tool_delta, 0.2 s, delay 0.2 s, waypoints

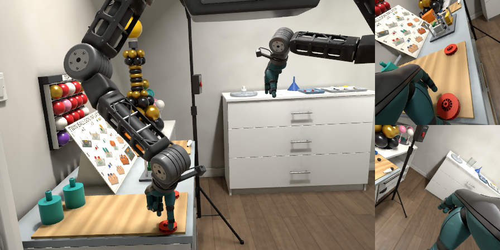R 327 152 1187, 0 100 0, 7 0 100, 96, tips 15 -12 123, 21 106 124, 4 106 125, -13 107 122. L -89 432 753, 0 100 0, 47 0 -88, 44, tips 15 -6 124, 15 -87 125, 6 -43 74, -10 -40 66. Base. Camera 476, -1 22 98, 100 6 0

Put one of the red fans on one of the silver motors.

R499500499500500499500 L510498518500500500491t500493500i500506500m500500500r500500500 B500501500
